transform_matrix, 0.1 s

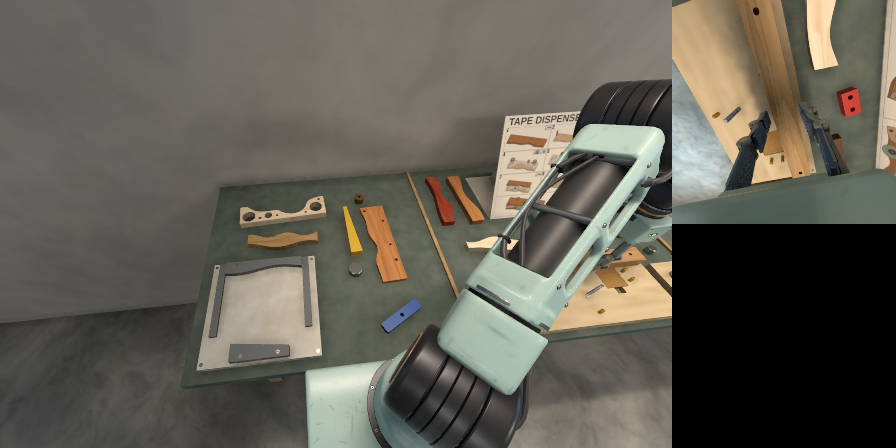R 305 -546 71, -1 0 -100, 100 1 -1, 52. Base. Camera -5 126 680, 62 -7 -78, -11 -99 0
matrix: -0.015 1.000 -0.005 0.305 1.000 0.015 -0.001 -0.546 -0.001 -0.005 -1.000 0.071; gripper: 0.052
base: 0.000 0.000 0.000

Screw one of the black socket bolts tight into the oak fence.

matrix: -0.162 0.987 -0.005 0.295 0.987 0.162 -0.002 -0.547 -0.001 -0.005 -1.000 0.098; gripper: 0.030
